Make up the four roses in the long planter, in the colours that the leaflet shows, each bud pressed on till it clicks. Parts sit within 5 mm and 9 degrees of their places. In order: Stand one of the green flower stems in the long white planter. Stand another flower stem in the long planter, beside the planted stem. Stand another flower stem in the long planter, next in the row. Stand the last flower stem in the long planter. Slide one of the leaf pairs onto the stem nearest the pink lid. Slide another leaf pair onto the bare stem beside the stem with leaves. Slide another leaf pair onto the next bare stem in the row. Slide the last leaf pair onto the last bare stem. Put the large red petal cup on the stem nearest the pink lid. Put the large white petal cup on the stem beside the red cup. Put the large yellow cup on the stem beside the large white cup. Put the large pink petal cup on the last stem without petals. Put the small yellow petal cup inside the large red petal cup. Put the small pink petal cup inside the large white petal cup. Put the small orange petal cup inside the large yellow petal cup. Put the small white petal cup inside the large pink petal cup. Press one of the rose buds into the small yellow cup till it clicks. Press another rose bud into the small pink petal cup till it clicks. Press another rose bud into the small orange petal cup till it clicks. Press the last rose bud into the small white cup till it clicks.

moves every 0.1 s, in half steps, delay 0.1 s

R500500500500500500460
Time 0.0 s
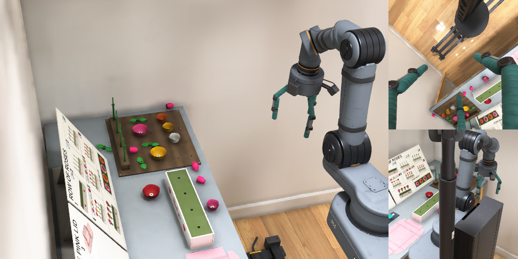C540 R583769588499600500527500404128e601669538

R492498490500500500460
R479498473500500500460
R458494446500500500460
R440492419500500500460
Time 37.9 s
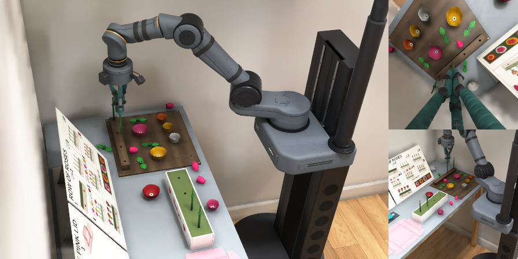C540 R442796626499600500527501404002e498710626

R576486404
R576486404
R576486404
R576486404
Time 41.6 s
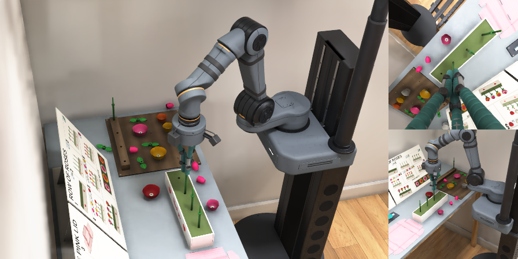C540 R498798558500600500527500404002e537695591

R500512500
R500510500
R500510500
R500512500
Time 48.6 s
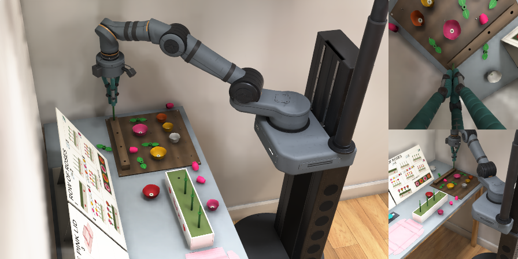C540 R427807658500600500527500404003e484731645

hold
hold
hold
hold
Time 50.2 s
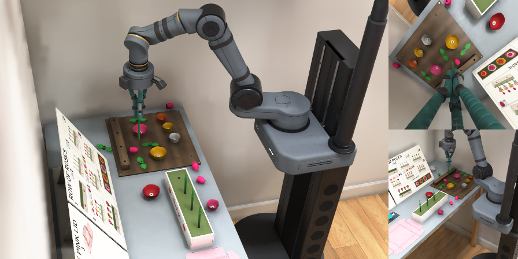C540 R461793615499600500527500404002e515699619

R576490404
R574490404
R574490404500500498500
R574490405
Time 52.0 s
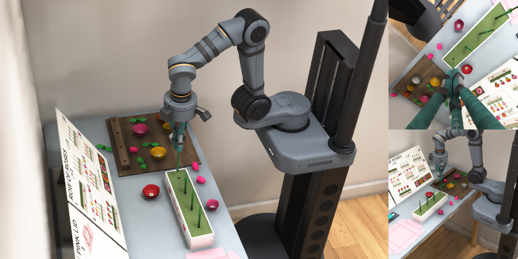C540 R491790577500600500527500404002e539693601

R505512497
R504510499
R502510498
R502510498
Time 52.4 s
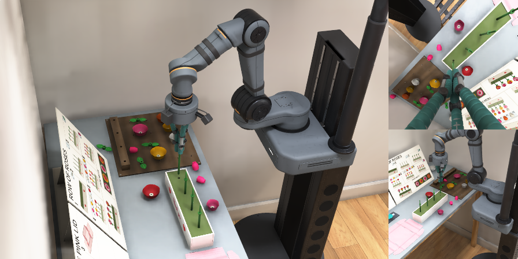C540 R492792576500600500527500404002e539693601

R502512498
R500512498
R500510500
R500510500
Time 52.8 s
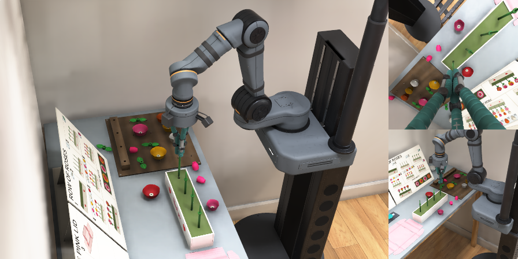C540 R492794576500600500527500404002e538693600

R500512500
R502512500
R500512500
R500510500
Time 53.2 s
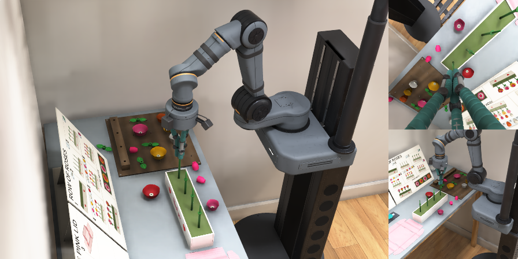C540 R492797576500600500527500404002e537694599

R500510500
R500512500
R500512500
R500512500
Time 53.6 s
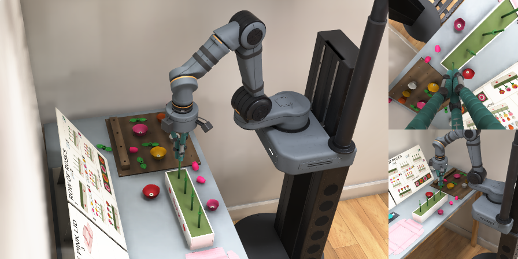C540 R492799576500600500527500404002e536694599

R500510500
R500510500
R500512500
R500512500
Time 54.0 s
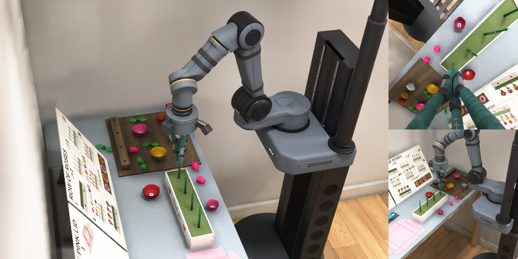C540 R492802576500600500527500404002e535694598

R500510500
R500510500
R500512500
R500510500
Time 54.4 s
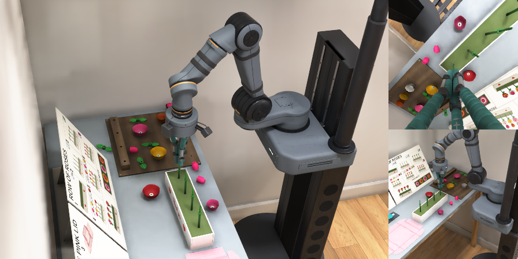C540 R492804576500600500527500404002e534695597

R500500500
hold
hold
hold
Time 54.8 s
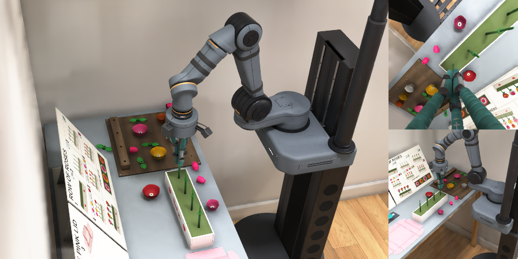C540 R492804576500600500527500404002e534695597

hold
hold
R500500500500500500510
hold
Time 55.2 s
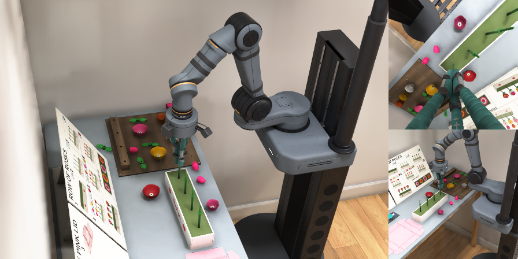C540 R492804576500600500527500404005e534695597

hold
hold
hold
hold
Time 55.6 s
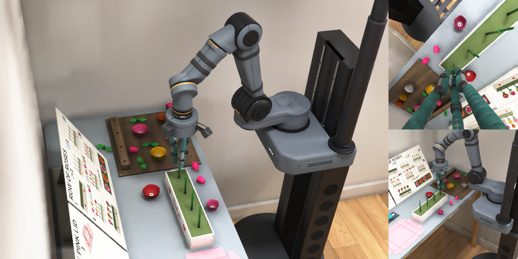C540 R492804576500600500527500404016e534695597

R500478500
R498452502
R492428507500496500500
R483426515500490498522
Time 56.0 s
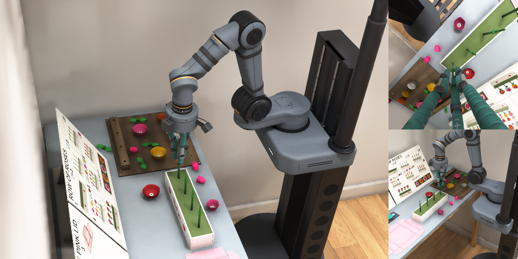C540 R491793577499600500529500404016e538693600

R458474534500476498500
R434532551500464498500
R423570561500458498500
R421580561500456500500
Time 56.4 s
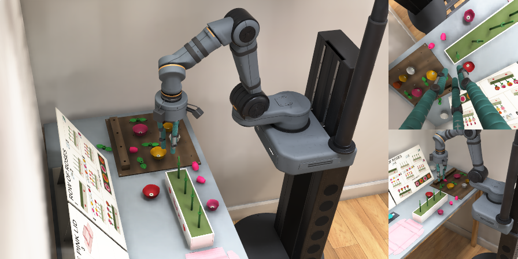C540 R479798586501600500549500413037e527696604

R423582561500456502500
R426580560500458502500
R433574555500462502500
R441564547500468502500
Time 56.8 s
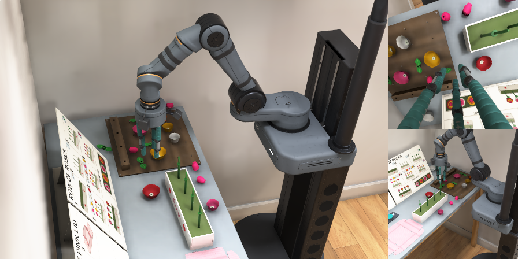C540 R464815598501600500573499432038e507704608

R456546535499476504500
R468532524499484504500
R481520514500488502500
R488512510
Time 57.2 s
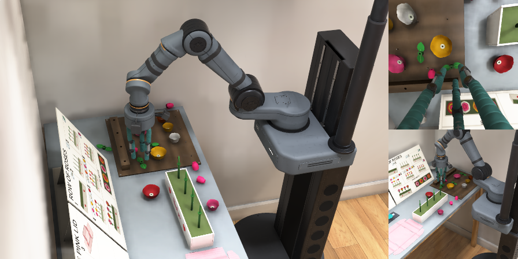C540 R457823604501600500582499443038e499710612

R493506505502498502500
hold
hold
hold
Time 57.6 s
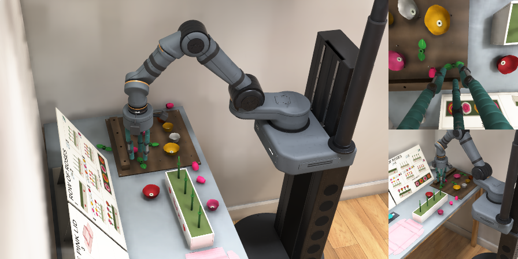C540 R456824605500600500583500444038e499710612

hold
hold
R502502500
R504504501
R506506501
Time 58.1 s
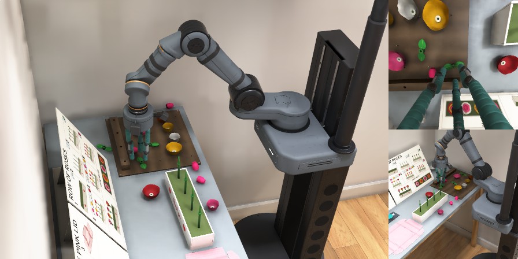C540 R456824605500600500583501444038e499710612

R508508502
R509508504
R507506504
R508506502
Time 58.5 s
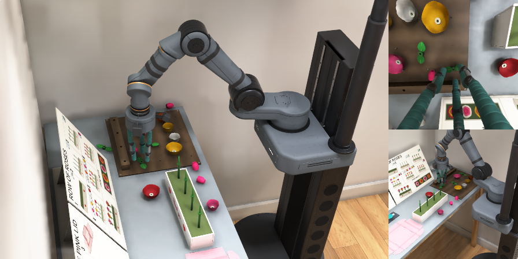C540 R458826605500600500583500444038e499710612

R508508502
R506508501498502500500
R504508501
R503510503
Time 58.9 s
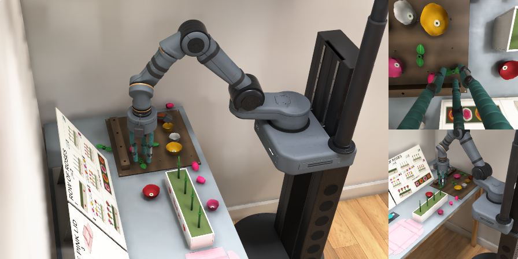C540 R459827606500600500582500443038e499710612

R504512501
R502510500
R500510500
R500510500
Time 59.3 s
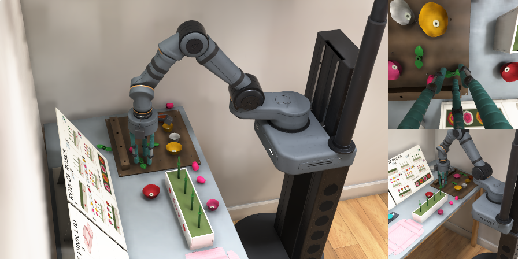C540 R460830606500600500582500443038e497711612

R500510500
R498510500
R500510500
R500510498
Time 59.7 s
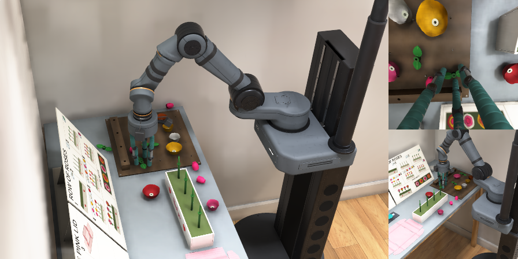C540 R459832606500600500582500443038e496712612

R500512498
R500508500
R500500500
hold
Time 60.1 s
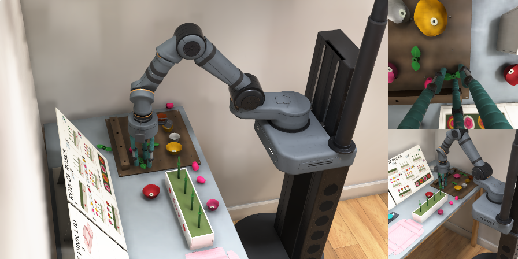C540 R460833606500600500582500443038e496713612

hold
hold
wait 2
R500500500500500500490
R500500500500500500486
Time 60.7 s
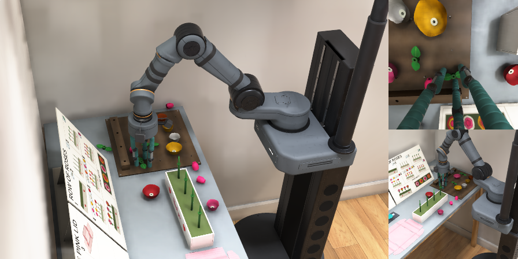C540 R460833606500600500582500443038e496713612

hold
hold
R500500500500500500492
hold
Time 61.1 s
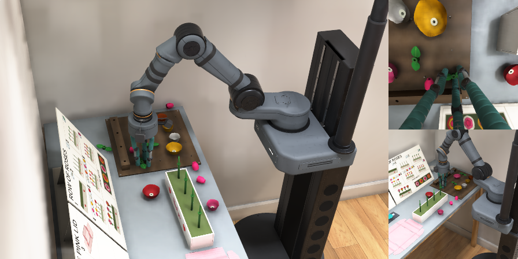C540 R460833606500600500582500443028e496713612

hold
R498500500500500500504
hold
R500500500
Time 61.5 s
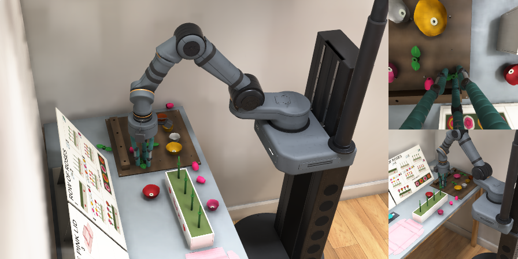C540 R459833606500600500582500443027e496713612

hold
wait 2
R500478500
R500450502
R502424500
